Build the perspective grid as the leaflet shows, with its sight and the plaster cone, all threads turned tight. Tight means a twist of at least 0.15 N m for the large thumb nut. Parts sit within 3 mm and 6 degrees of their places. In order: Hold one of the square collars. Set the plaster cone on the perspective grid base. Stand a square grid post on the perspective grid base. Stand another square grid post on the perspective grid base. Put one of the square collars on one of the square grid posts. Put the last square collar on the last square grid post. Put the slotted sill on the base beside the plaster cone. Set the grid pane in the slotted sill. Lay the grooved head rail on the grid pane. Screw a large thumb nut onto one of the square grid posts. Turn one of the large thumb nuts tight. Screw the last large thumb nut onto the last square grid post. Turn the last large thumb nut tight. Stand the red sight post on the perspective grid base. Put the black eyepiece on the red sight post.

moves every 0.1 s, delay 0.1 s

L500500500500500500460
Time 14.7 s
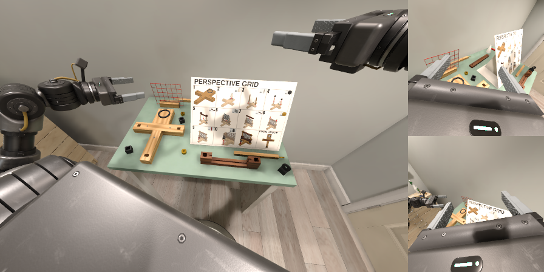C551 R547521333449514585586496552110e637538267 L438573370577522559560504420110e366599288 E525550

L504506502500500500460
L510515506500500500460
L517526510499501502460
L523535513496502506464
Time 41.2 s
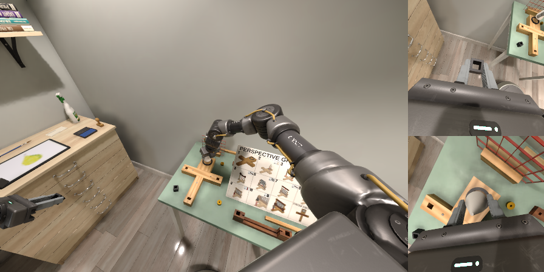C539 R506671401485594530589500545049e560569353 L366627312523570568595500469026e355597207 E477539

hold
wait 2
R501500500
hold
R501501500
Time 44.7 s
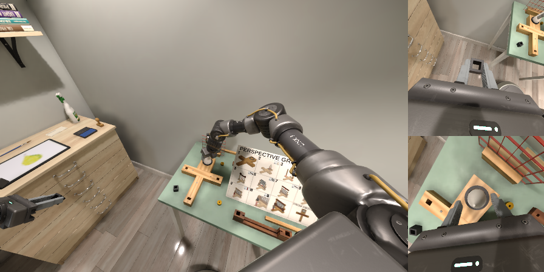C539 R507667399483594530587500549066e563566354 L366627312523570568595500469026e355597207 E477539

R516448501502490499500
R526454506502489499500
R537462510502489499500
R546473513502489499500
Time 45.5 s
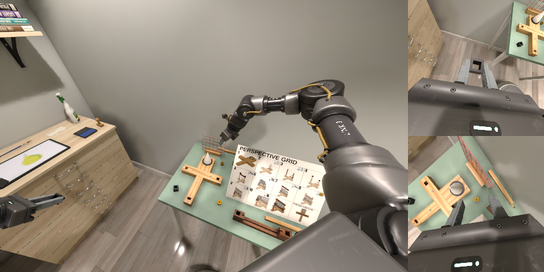C539 R534638405477592531571494570055e593547348 L366627312523569568595500469026e355597207 E477539

R552512513503492499500
R550520512503491499500
R546527512503490499500e520522492
R538537510503490499500
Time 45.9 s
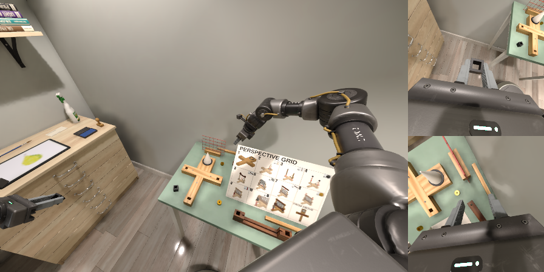C539 R555642411474591532561490578055e605551343 L366627312523569568595500469026e355597207 E477539

R528544509504491499500
R515546508504491499500
R505544506503492499500
R499535504503494500500
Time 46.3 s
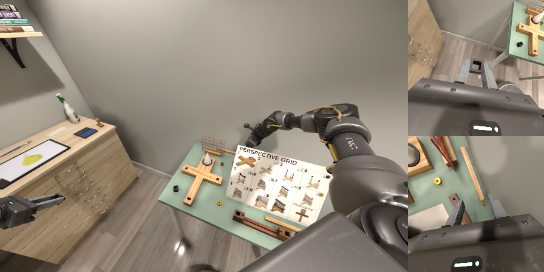C539 R567660415471590532550485586055e606563342 L366628312523570568595500469026e355597207 E477539

R497524503502496500500
R498512501
R499504500
hold
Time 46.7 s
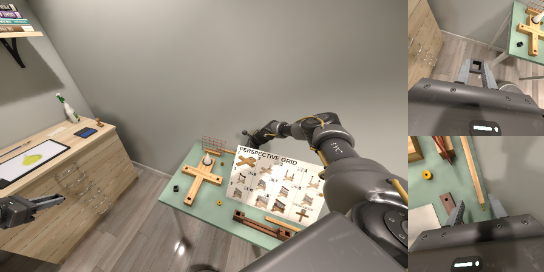C539 R567671416469589532544483588055e602571343 L366628312523570568595500469026e355597207 E477539

hold
hold
R498511502
R497522504
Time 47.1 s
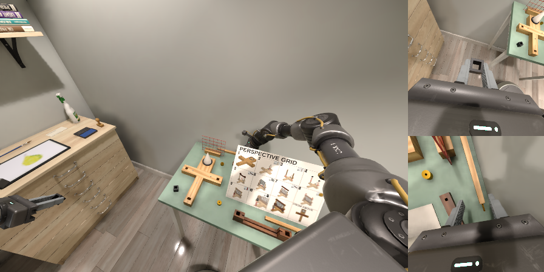C539 R567671417469589533544483588055e602571344 L366628312523570568595500469026e355597207 E477539

R495527505
R496525505
R496520504
R498513502
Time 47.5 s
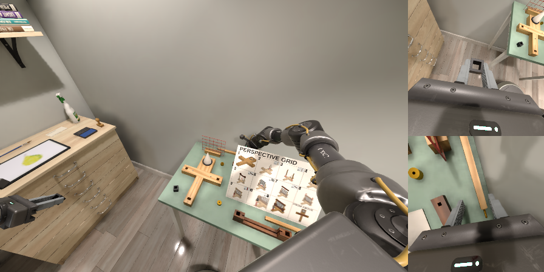C539 R566681418469589532544483588055e595580345 L366628312523570568595500469026e355597207 E477539

R499506501501501500500
hold
R500500500
R500500500500500500460
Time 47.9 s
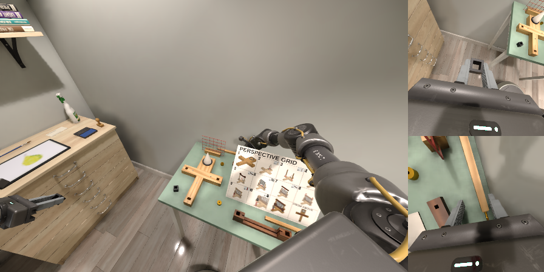C539 R565684419469589533545482588055e592583345 L366628312523570568595500469026e355597207 E477539

R500500500500500500460
R500500500500500500460
R500500500500500500460
R500500500500500500465
hold
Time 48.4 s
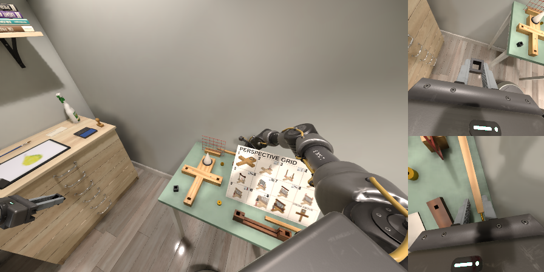C539 R565684419469589533545482588020e592583345 L366628312523570568595500469026e355597207 E477539

hold
hold
hold
hold
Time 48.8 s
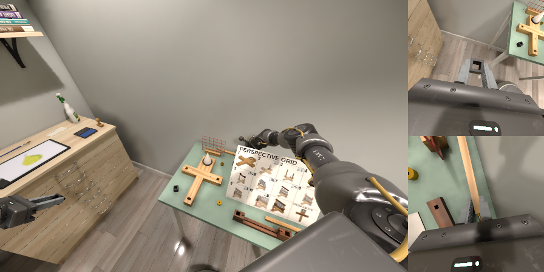C539 R565684419469589533545482588016e592583345 L366628312523570568595500469026e355597207 E477539

R500500500
R500495500
R501488500
R501482500
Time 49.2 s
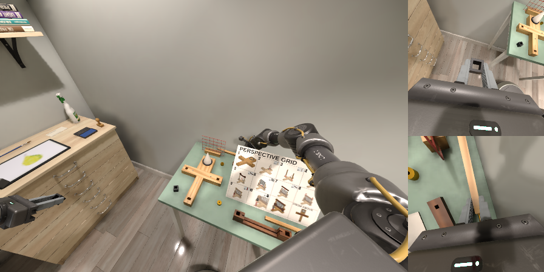C539 R565684419470589533545482588015e593583345 L366628312523570568595500469026e355597207 E477539

R500479499
R499481500
R500487500
R499493500
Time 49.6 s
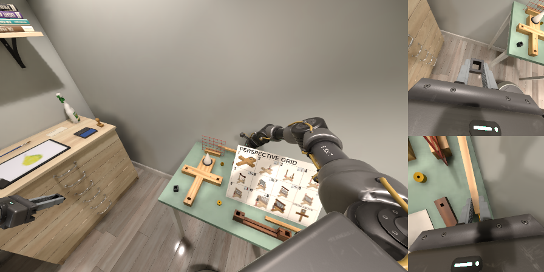C539 R565676419470589534545482588015e596576345 L366628312523569568595500469026e355597207 E477539

hold
hold
hold
R500486499
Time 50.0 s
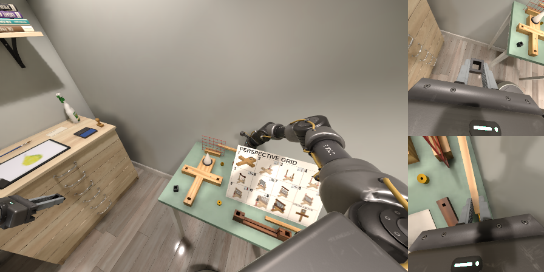C539 R565674419470589533545483588015e597575345 L366628312523570568595500469026e355597207 E477539

R500470498
R499455497
R497448493
R495444491e520463491
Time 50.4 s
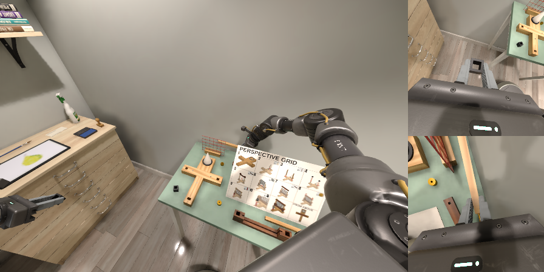C539 R565661418470589534545482588015e602567344 L366628312523570568595500469026e355597207 E477539

R493444489e518463491
R491445487
R489445486
R487447484
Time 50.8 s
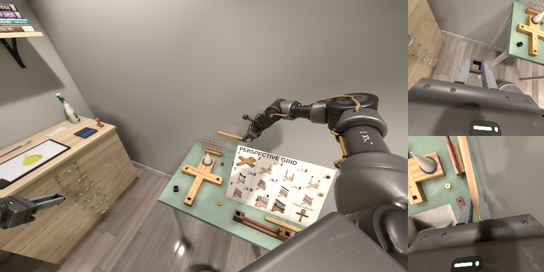C539 R562638413470589534545482588015e610553340 L366628312523570568595500469026e355597207 E477539

R484448484499501501500
R481451483498503503500
R479454483497507505500
R479460484496511508500
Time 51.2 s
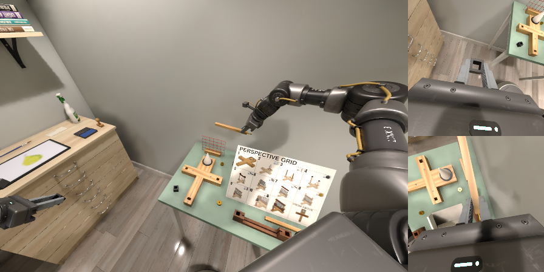C539 R555617406468589533548485586015e614543336 L366628312523570568595500469026e355597207 E477539

R480466485495514510500e503487494
R480469486494515511500
R479471486493515511500
R478473486493515511500
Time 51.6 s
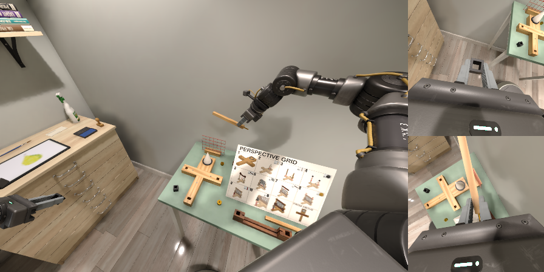C539 R546602400463586534565498576015e616537333 L366627312523570568595500469026e355597207 E477539

R477474486493514511500
R476476486493514511500
R476478487492514511500
R475480487492515511500
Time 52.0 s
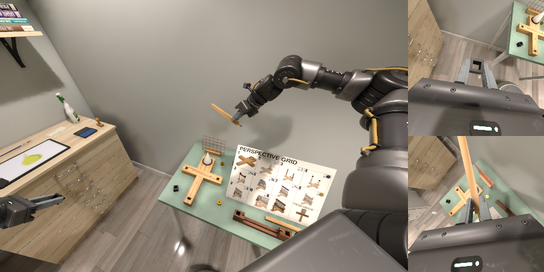C539 R537592394457584534579517560015e616534333 L366627312523570568595500469026e355597207 E477539

R475481488492515511500
R474483488492514511500
R474486489491513511500
R474489489491514511500e492495504
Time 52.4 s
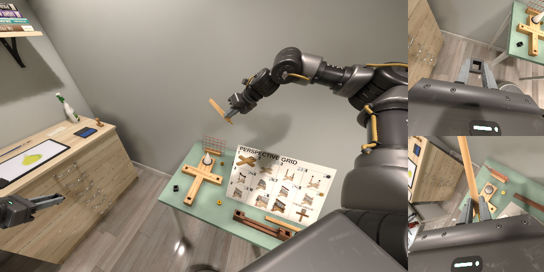C539 R526584389451581533585536539015e613533334 L366627312523570568595500469026e355597207 E477539

R474490490491514511500e491494504
R474491490491513511500
R474492491491513511500
R475495492490513511500
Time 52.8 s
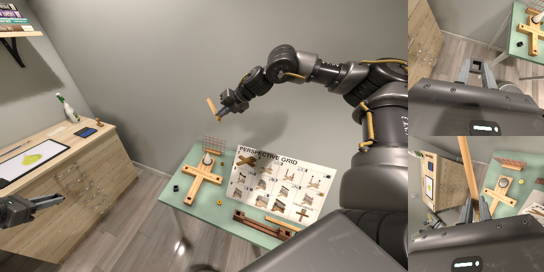C539 R516580385445577533584552516015e610531336 L366627312523570568595500469026e355597207 E477539

R475497492490513511500
R475500494490513511500
R477501495490511510500
R486501497494507506500
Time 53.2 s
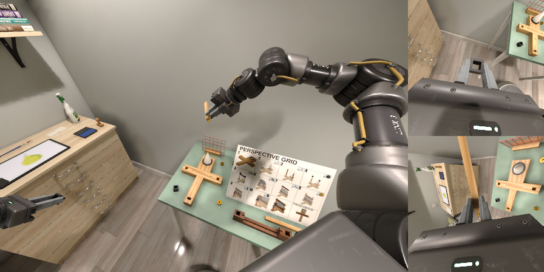C539 R505580382440573533575565492015e605532339 L366627312523570568595500469026e355597207 E477539

hold
R500500499
R501500499500500500500
hold
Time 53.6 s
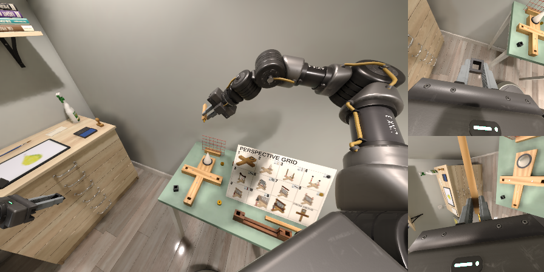C539 R503580381439572532573567487015e604532340 L366627312523570568595500469026e355597207 E477539

hold
R490502499496505504500
R481504497491510509500
R477507497489512511500
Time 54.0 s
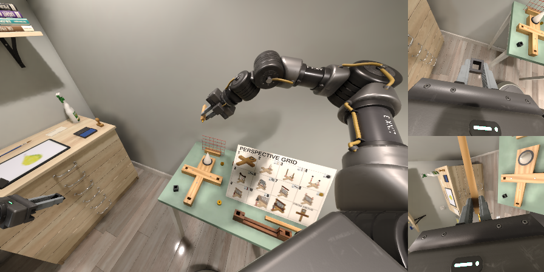C539 R500580381438571532569569480015e603533341 L366627312523570568595500469026e355597207 E477539

R479509498488512511500e489507507
R479510498488511510500
R481511499488511510500
R482514500488511511500
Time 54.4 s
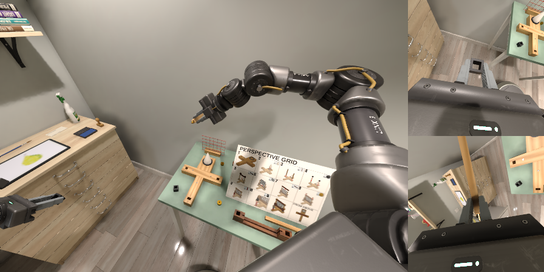C539 R491584380433567531553573457015e599536344 L366627312523570568595500469026e355597207 E477539

R483516501488511511500
R484517502488511511500
R485518502487511510500
R487519502487510510500
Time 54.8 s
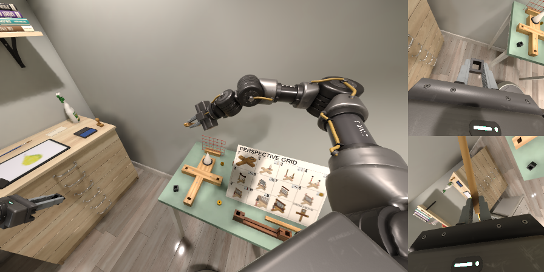C539 R484591380428562531534570437015e595543346 L366627312523570568595500469026e355597207 E477539

R488521503487510511500
R489522504487510511500
R490524504487510510500
R491525504486509510500e497521502
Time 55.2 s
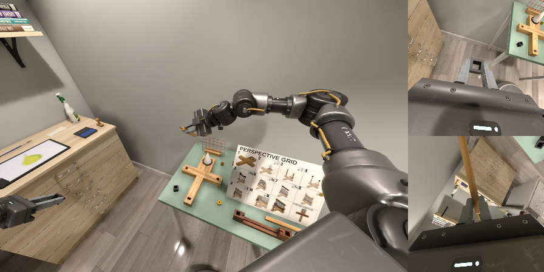C539 R479600382424557530513559421015e593553348 L366627312523570568595500469026e355597207 E477539

R493525504486509510500
R494526504486509510500
R495528505486509510500
R496528505485508510500
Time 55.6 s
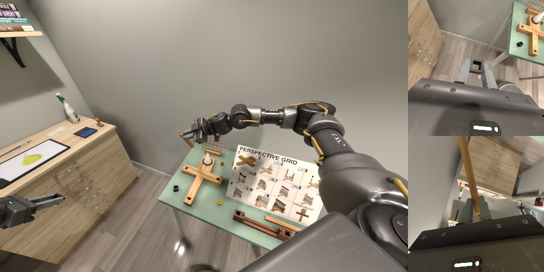C539 R476611384420552529495542409015e592562349 L366627312523570568595500469026e355597207 E477539

R497528504485508510500
R498529503485508510500
R498529503486507510500
R499528502486507509500
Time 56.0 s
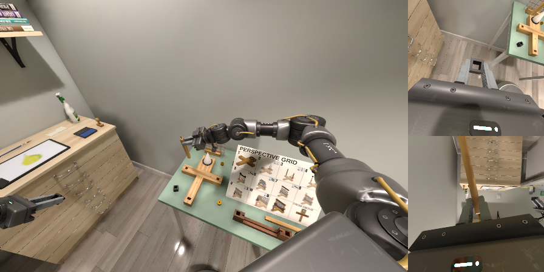C539 R474623385416547527480519404015e591574347 L366627312523570568595500469026e355597207 E477539

R500526501487506508500e497520496
R500519501490504506500
R500513501494503504500
R500506500497502502500
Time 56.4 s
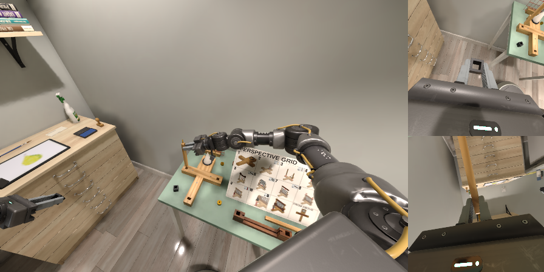C539 R474633386413543526472501404015e590583345 L366627312523570568595500469026e355597207 E477539

hold
R500500500
hold
hold
R501505500500499500500
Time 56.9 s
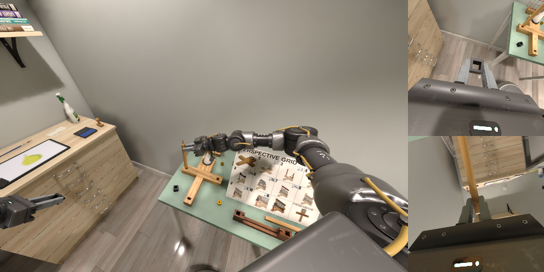C539 R474634386413542526471499404015e590585345 L366627312523570568595500469026e355597207 E477539

R502511500
R502515499
R500515499
R500515500
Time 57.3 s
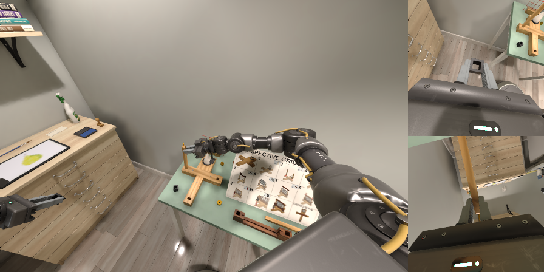C539 R475639386413542526471499404015e589587345 L366627312523570568595500469026e355597207 E477539

R500513500
R500509500
hold
hold
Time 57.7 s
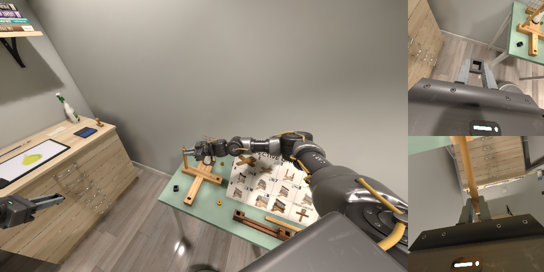C539 R474643386413542526471499404015e588590344 L366627312523569568595500469026e355597207 E477539

hold
R500501500500500499517
hold
hold
hold
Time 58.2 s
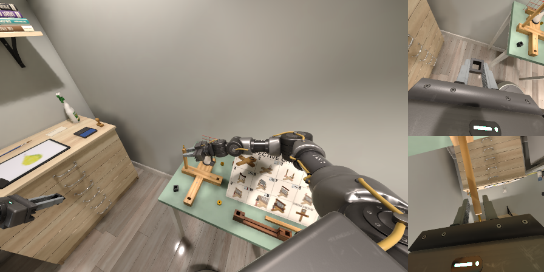C539 R475644386413543526471499404032e588590344 L366627312523570568595500469026e355597207 E477539

hold
hold
hold
hold
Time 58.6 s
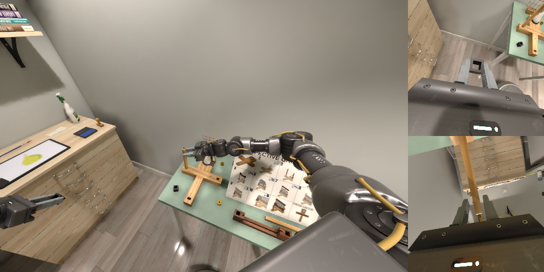C539 R474643386413543526471499404032e588590344 L366627312523570568595500469026e355597207 E477539

hold
hold
hold
hold
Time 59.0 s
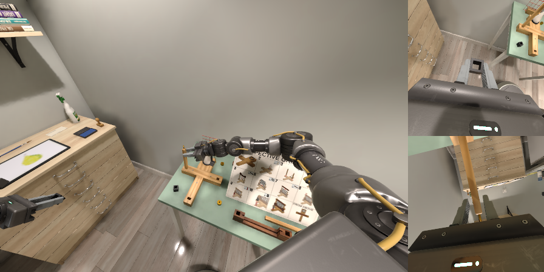C539 R474643386413543526471499404032e588590344 L366627312523570568595500469026e355597207 E477539

hold
R511494497
R523489492
R535487484499501498500
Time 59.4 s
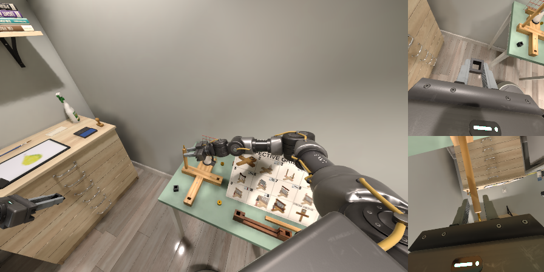C539 R477642385413543526471499404032e590589343 L366628312523570568595500469026e355597207 E477539

R539490476498501496500e538481489
R539497467498501495500
R536505460498501495500
R535510456498501495500
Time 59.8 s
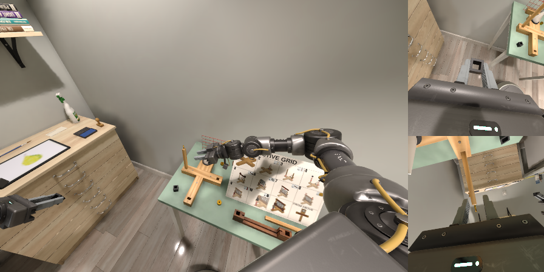C539 R493639374416548526469499405032e605583339 L366627312523569568595500469026e355597207 E477539

R535511456498501495500
R536512457499501496500
R536512459499500496500e529493477
R537513459499500496500e529491476
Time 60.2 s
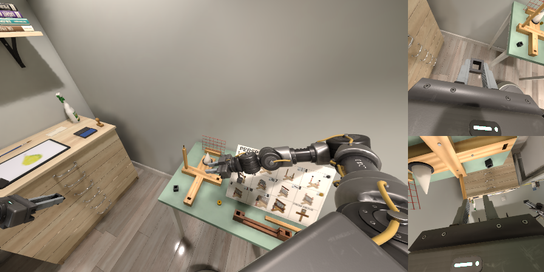C539 R508644356420554527468499405032e619582330 L366627312523569568595500469026e355597207 E477539

R537512461499501497500
R540513461498501497500
R541513463498501497500
R542513465499500496500
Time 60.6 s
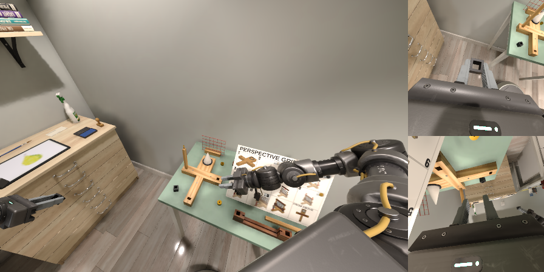C539 R524649340423559527466499406032e631578319 L366628312523569568595500469026e355597207 E477539

R543512466499500496500
R545512468499501497500
R546512470499501497500
R548512472499501496500
